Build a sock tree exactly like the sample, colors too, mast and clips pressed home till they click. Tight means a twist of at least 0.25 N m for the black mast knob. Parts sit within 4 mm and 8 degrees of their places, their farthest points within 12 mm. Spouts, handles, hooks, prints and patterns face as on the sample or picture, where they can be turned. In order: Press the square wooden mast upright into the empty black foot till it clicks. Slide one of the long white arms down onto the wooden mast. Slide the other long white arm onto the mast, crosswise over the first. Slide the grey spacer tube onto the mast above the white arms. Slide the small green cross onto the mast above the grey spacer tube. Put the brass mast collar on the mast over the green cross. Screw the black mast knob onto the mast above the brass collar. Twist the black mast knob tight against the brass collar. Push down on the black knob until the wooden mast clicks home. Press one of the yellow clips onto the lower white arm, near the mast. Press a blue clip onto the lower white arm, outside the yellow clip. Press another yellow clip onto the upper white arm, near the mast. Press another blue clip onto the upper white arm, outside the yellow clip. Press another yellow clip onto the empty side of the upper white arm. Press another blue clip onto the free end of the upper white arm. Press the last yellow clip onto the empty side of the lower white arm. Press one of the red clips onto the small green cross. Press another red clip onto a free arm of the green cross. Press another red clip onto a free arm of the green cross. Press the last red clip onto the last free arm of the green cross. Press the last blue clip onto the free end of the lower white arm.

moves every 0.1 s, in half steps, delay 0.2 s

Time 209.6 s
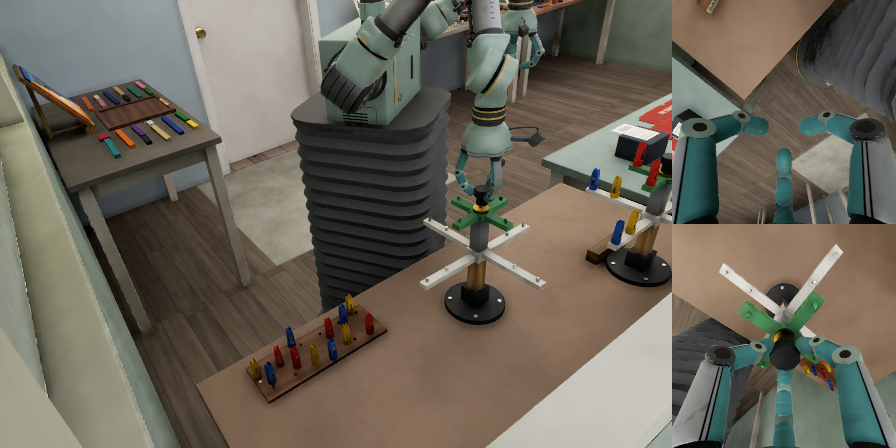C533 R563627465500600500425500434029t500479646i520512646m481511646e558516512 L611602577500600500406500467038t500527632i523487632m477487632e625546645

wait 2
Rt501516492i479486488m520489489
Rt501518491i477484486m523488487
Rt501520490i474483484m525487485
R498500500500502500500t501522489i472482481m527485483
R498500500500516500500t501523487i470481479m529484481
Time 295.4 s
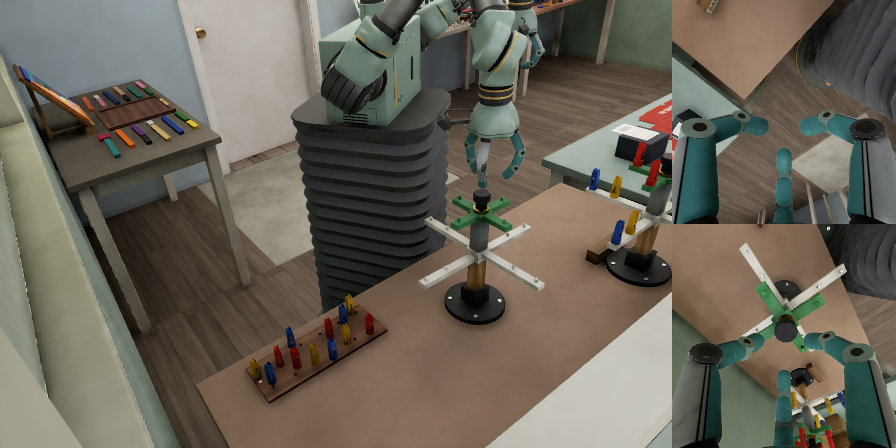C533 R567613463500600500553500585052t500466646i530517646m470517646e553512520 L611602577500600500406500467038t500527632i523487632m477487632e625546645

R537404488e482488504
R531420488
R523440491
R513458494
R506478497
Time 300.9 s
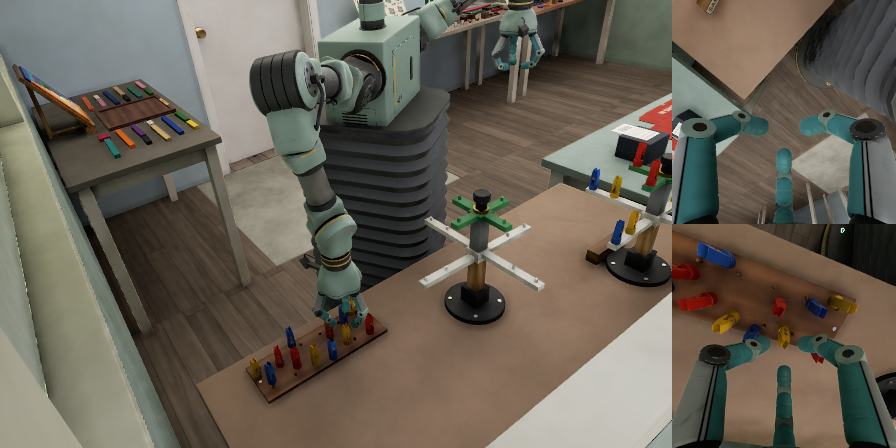C533 R486683440500600501593499537038t500473647i523513647m477514647e474555440 L611602576500600500406500467038t500527632i523487632m477487632e625546645

hold
R498516504498498500500t500504500i496498500m504497500
R498534504t500505500i495497500m505497500e491540489
R498548504t500505500
R498546502500498500500t500505500i495497500m505497500
R500536502t500505500i495497500m505497500
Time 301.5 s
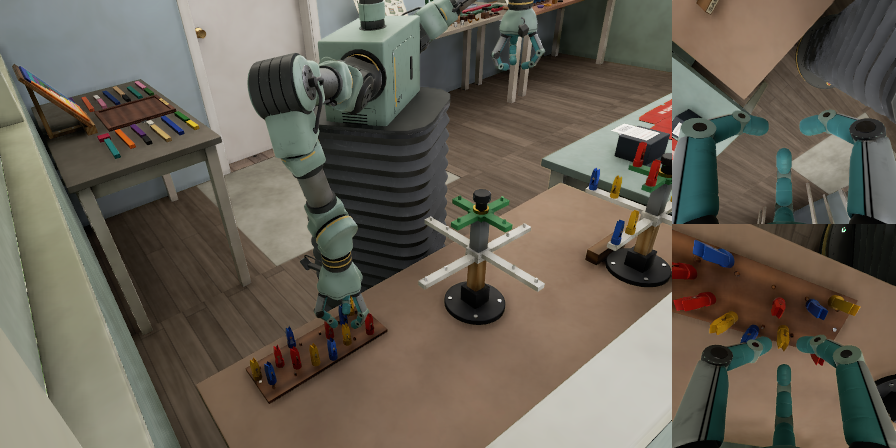C533 R486685440500600500593500538032t500476647i521512647m479512647e473557439 L611602576500600500406500467038t500527632i523487632m477487632e625546645

R498524502t500505500i495497500m505497500
R498512502t500505500i495497500m505497500
Rt500505500i495497500m505497500
Rt500505500i495497500m505497500
Rt500501500i498499499m502499499
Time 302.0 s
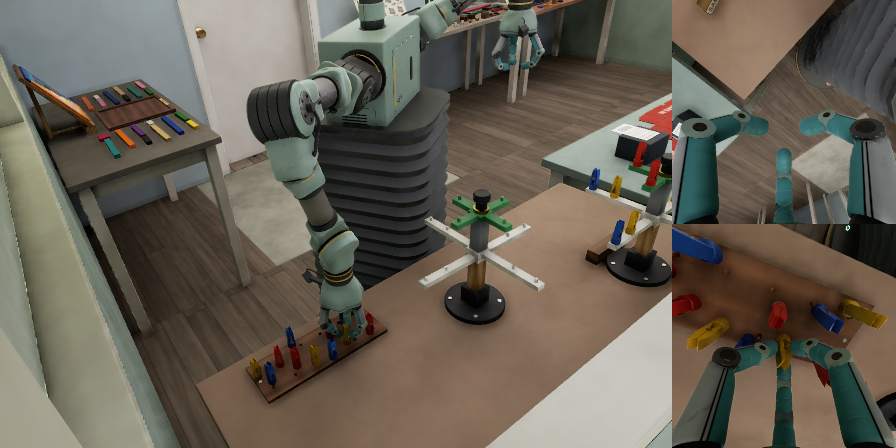C533 R486693440500600500592500539016t500484647i514508647m486508647e471566437 L611602576500600500406500467038t500527632i523487632m477487632e625546645

Rt500506496i490495494m510494494
Rt500513492i483490488m518490488
Rt500517491i478488485m522488485
Rt500515492
hold
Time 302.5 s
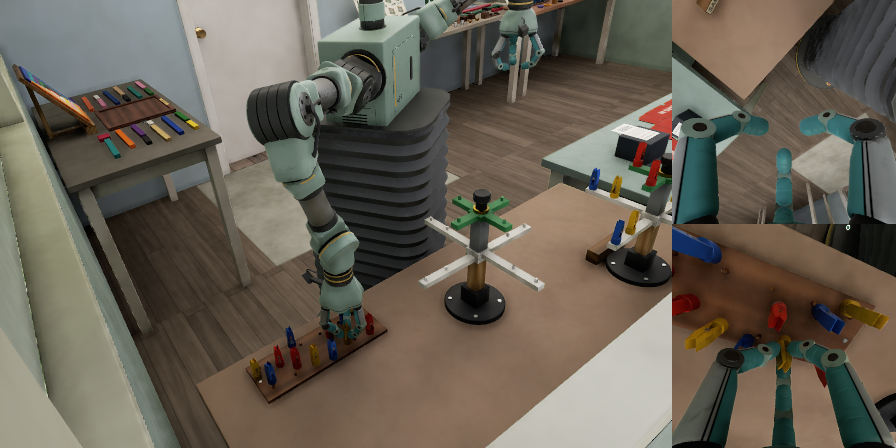C533 R486694440500600500592500539009t500487646i511506646m488506647e471566437 L611602576500600500406500467038t500527632i523487632m477487632e625546645

hold
R498470504
R500442504
R504412504
R511398507498498500500
R519392508500496500500
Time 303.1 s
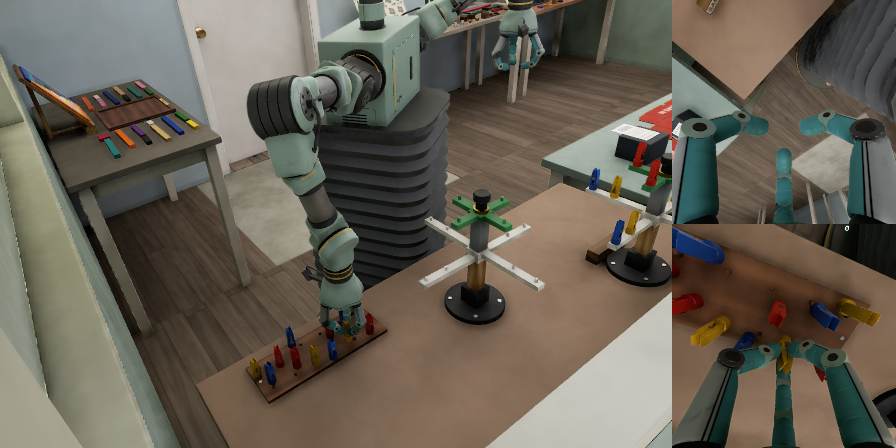C533 R486688440500600500592500539008t500489645i511506646m489506646e474558439 L611602576500600500406500467038t500527632i523487632m477487632e625546645

R529394511500494500500
R540404512500492500500
R550416513
R562428515500494500500m522490486
R572436516500494500500
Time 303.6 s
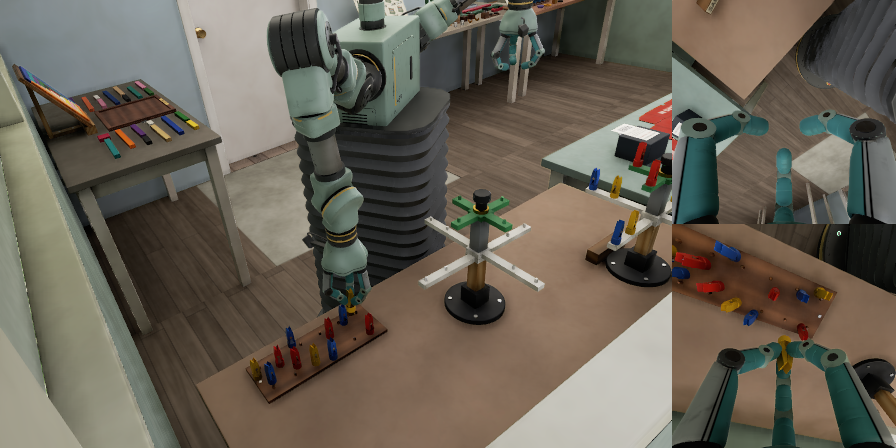C533 R491668441500600499591500542008t500489645i511506646m489506646e484540445 L611602576500600500406500467038t500527632i523487632m477487632e625546645

R585446519500492500500
R595456520500492500500
R607466524502492500500
R618472527502492500500
R628476528500492498500
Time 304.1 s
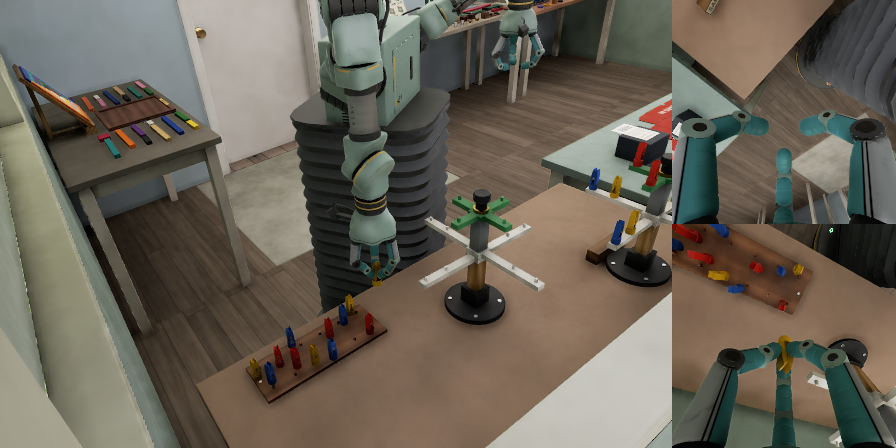C533 R507655444500600499589500546008t500489645i511506646m489506646e505527453 L611602576500600500406500467038t500527632i523487632m477487632e625546645

R628480528500492498500i479490487e660494577
R616486525500492498500e665508588
R597492523e657520591
R566506517500496498500e614530564
R535516510e574532532
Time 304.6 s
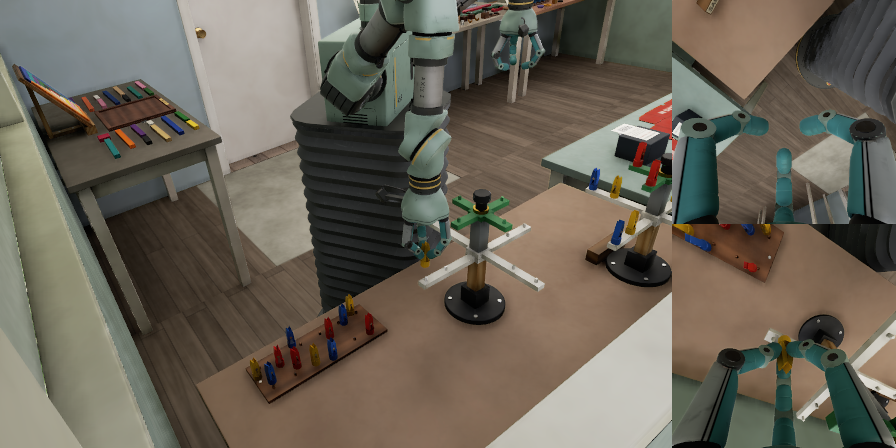C533 R534651450500600500586500551008t500489645i511506646m489506646e537523467 L611602576500600500406500467038t500527632i523487632m477487632e625546645

R509516505
R498508500
Rt500513493i478491486m522490485
R496500500
hold
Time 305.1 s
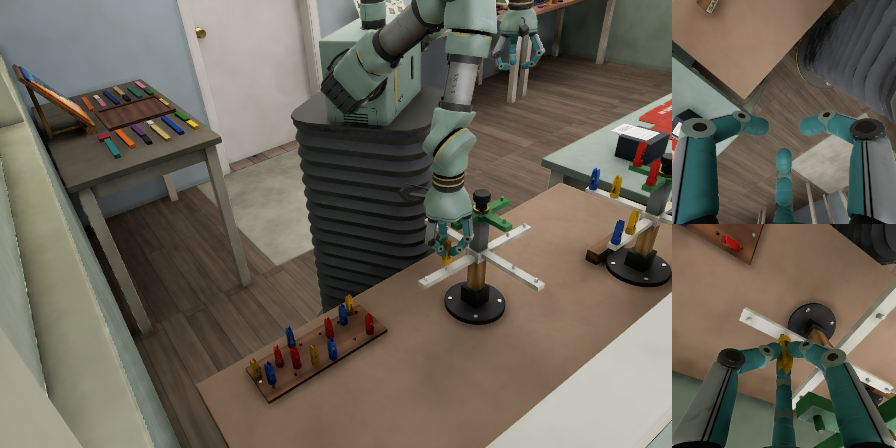C533 R543653452500600500585500553008t500489645i511506646m489506646e552528475 L611602576500600500406500467038t500527632i523487632m477487632e625546645

hold
hold
hold
hold
R494500501
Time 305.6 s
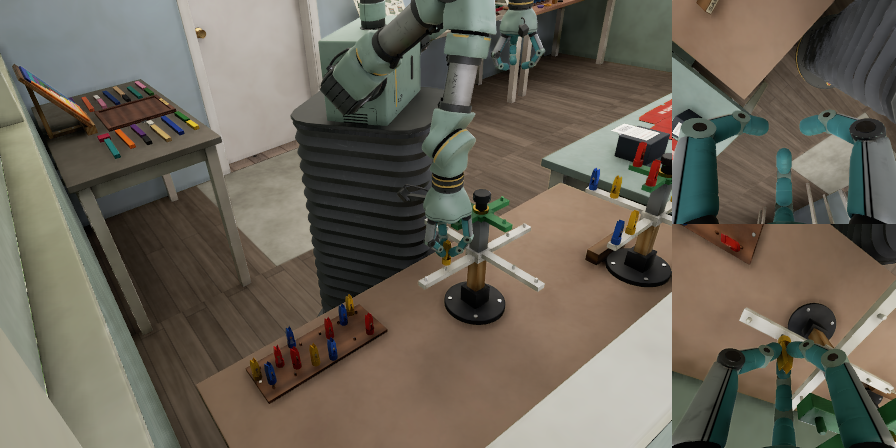C533 R543653452500600500585500553008t500489645i511506646m489506646e551528475 L611602576500600500406500467038t500527632i523487632m477487632e625546645

hold
hold
hold
Rm523491485
hold
hold
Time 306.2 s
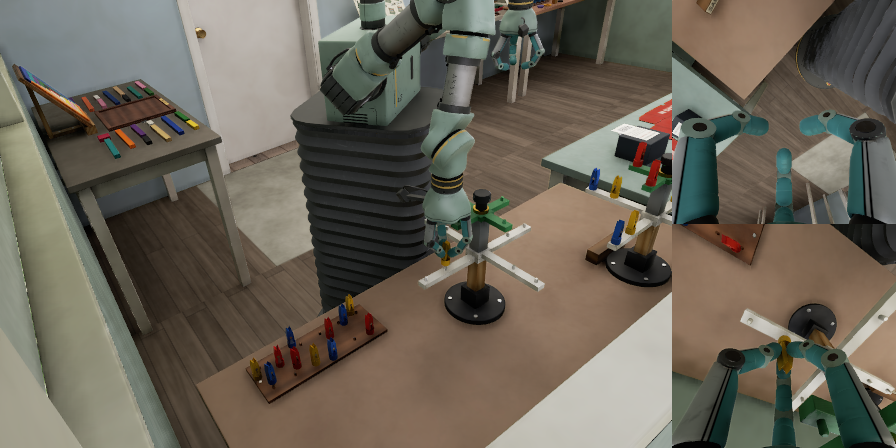C533 R542653452500600500585500553008t500489645i511506646m489506646e551528474 L611602576500600500406500467038t500527632i523487632m477487632e625546645

R498504500500498500500
R498508498500498498500e508514495
R498510498e509516495
Re512516499
R498506500
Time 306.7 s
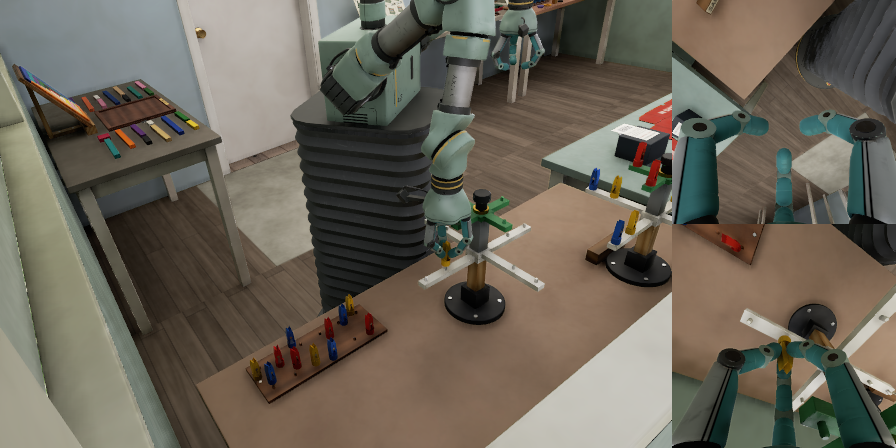C533 R542654452501600500585500553008t500489645i511506646m489506646e551529474 L611602576500600500406500467038t500527632i523487632m477487632e625546645

R498506500
R498508502e512514499
R498506502e514514500
R496504502e514512502
hold
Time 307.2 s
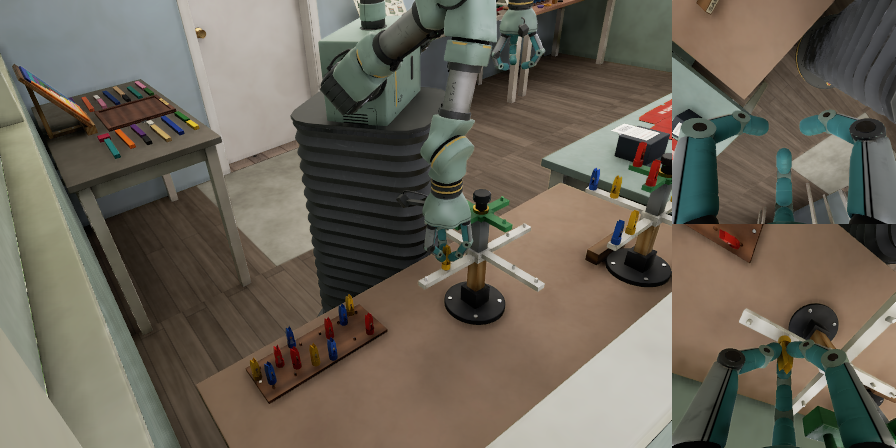C533 R542656452501600500585499553008t500489645i511506646m489506646e552531473 L611602576500600500406500467038t500527632i523487632m477487632e625546645

hold
hold
R498508500e514516500
R500518498e520526496
R500522498i477492485e524530495
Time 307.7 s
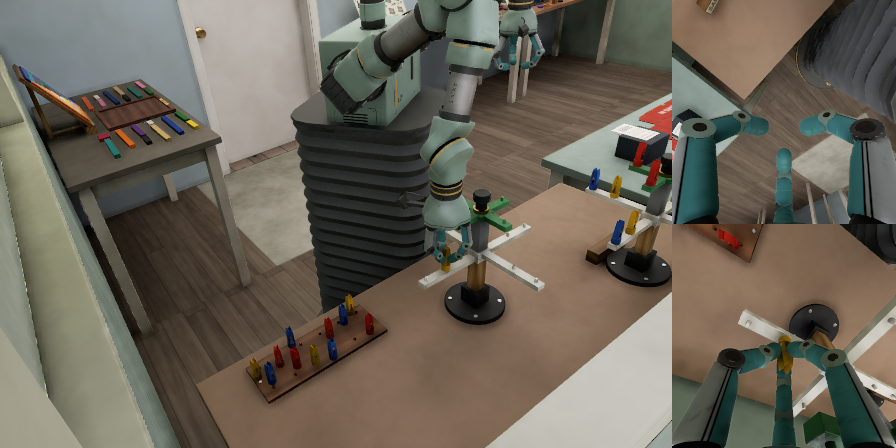C533 R542657452501600500585499553008t500489645i511506646m489506646e553532473 L611602576500600500406500467038t500527632i523487632m477487632e625546645

R500522500e519528494
Rt500510495i477493486m523492486e515524494
Rt500510494i480490487m520489487
hold
R500514500
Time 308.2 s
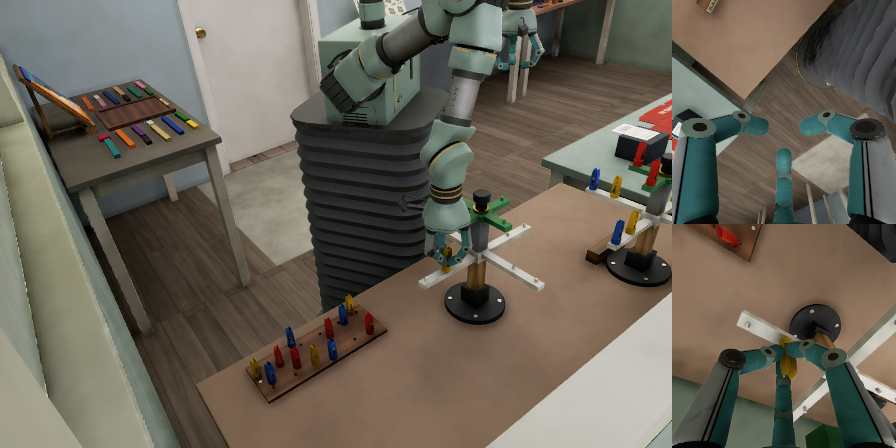C533 R542659451501600499585499553005t500492643i511505645m489505645e556535473 L611602577500600500406500467038t500527632i523487632m477487632e625546645

hold
hold
R500516500
R502522500
R502524500e522530498
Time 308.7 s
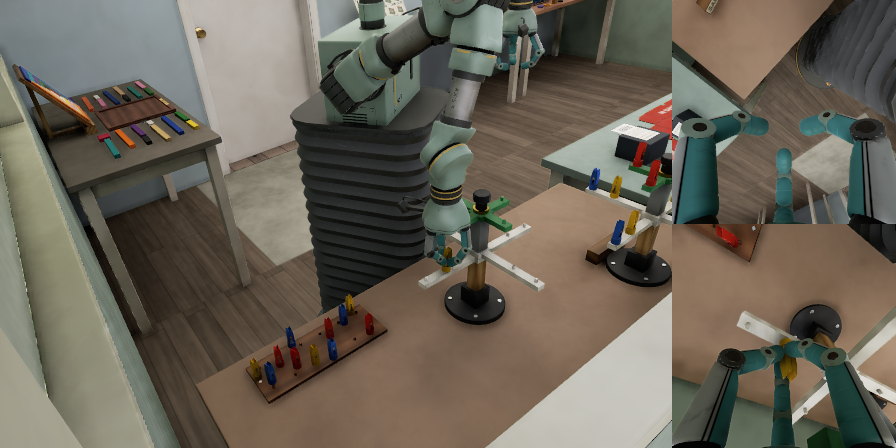C533 R542659451501600499584499553004t500492642i511503644m489503645e556535473 L611602577500600500406500467038t500527632i523487632m477487632e625546645

R502522502e527530503
Re523526504
hold
R502518502502500500500
hold
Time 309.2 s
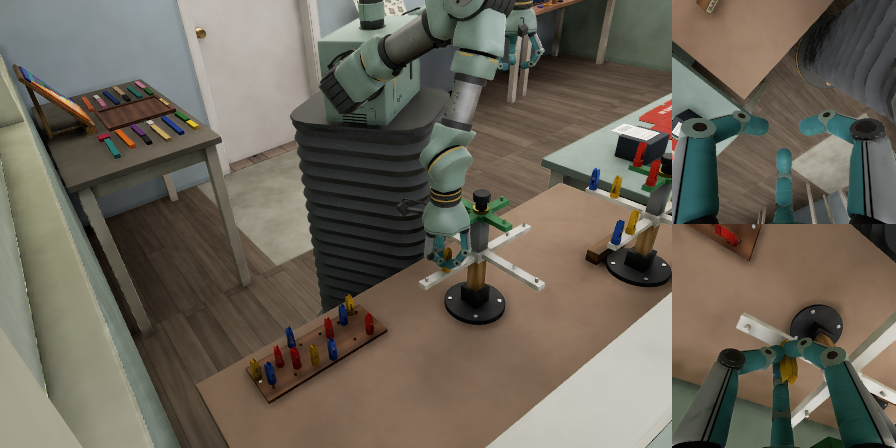C533 R542660451501600499584499554003t500493642i511501644m489501644e558537473 L611602577500600500406500467038t500527632i523487632m477487632e625546645

hold
R502522502e522528500
R502528502e530538501
R502532502e535542504
R502534502e532544502
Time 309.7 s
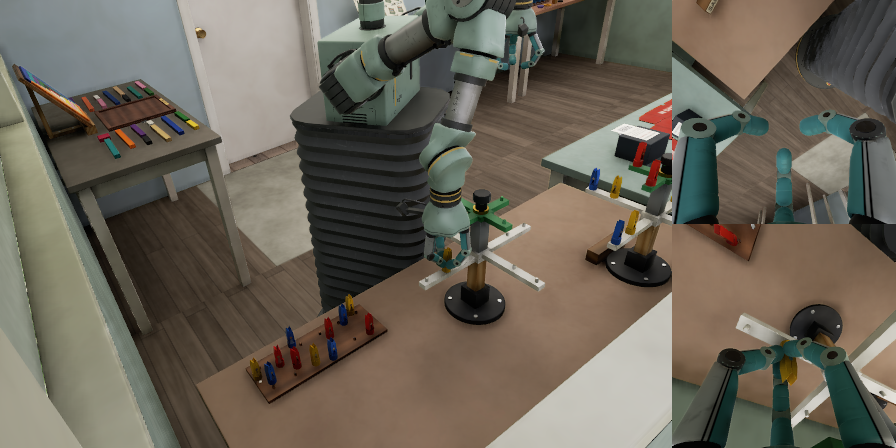C533 R542660451502600499584499554003t500492642i511501643m489501644e558537473 L611602577500600500406500467038t500527632i523487632m477487632e625546645

Re528540501
hold
hold
hold
hold
R502522502e523526507
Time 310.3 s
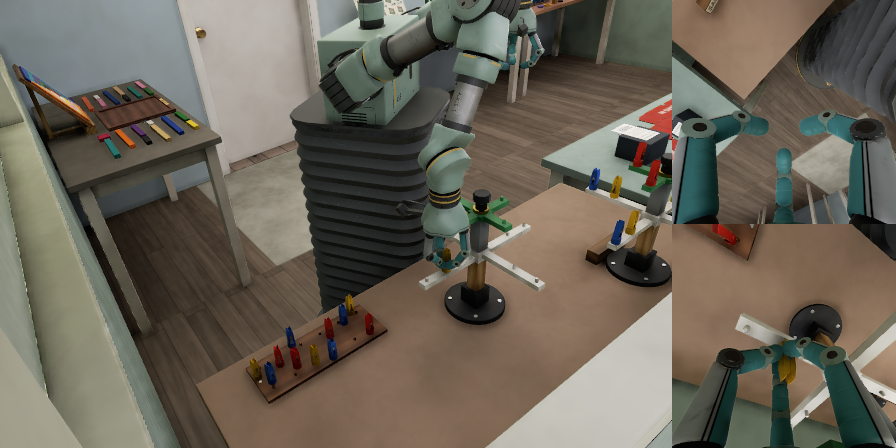C533 R542661451503600500584498554004t500491643i511500643m489500643e561539474 L611602577500600500406500467038t500527632i523487632m477487632e625546645

R502512504e526520517
R502502504e529516525
R501494506e527508527
R501484506e523502530
R499478506e517496528
R499478506
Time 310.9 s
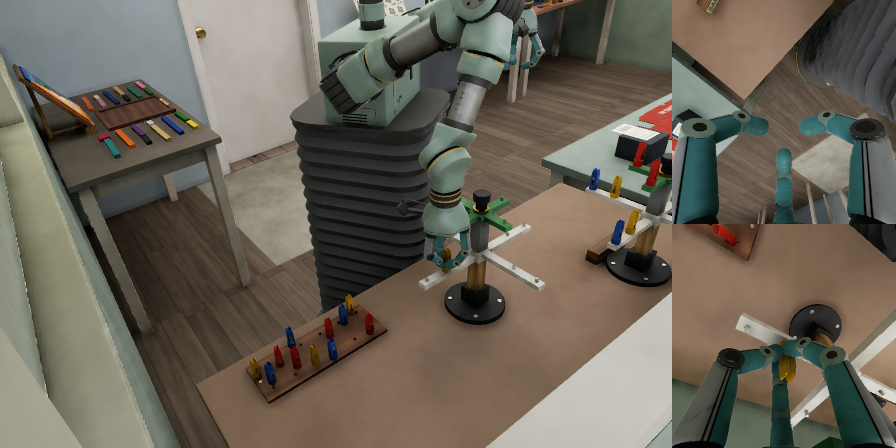C533 R542660451502600500584498554004t500491643i511500644m489500644e563540477 L611602576500600500406500467038t500527632i523487632m477487632e625546645

hold
hold
hold
hold
R501486506t500508496i485495491m516495490e510500513
